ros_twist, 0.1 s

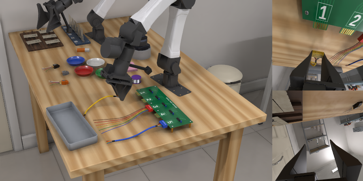R 356 -304 111, 91 23 -34, -22 97 6, 75. L 318 320 39, 36 -4 -93, 18 98 3, 31. Camera 963 1331 767, -50 -70 -51, -82 57 1

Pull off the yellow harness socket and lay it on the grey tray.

right_twist: {linear: {x: 0.000, y: 0.000, z: 0.000}, angular: {x: 0.00, y: 0.00, z: 0.00}}
right_gripper: {position: 0.075}
left_twist: {linear: {x: -0.007, y: -0.008, z: 0.001}, angular: {x: 0.00, y: 0.00, z: 0.00}}
left_gripper: {position: 0.021}
